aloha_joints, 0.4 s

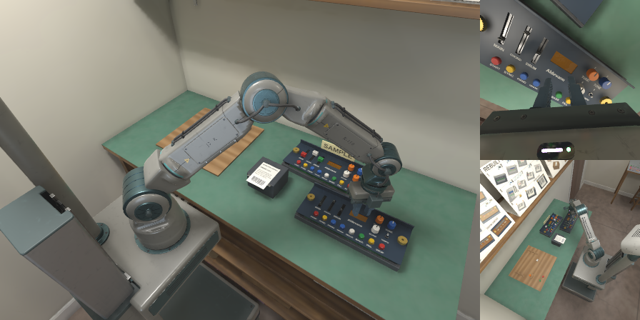R joints 36 51 -22 80 21 54 79, 461 -457 98, 0 0 -100, 62 -78 0, 27. Torso joints 596. Base. Camera -137 -483 820, 56 46 -69, 59 -81 -6
[0.620, 0.885, -0.383, 1.389, 0.369, 0.941, 1.375, 0.24, 0.596, 0.000, 0.000, 0.000]

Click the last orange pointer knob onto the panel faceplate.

[0.446, 0.718, -0.338, 1.709, 0.316, 0.777, 1.282, 0.24, 0.596, 0.000, 0.000, 0.000]
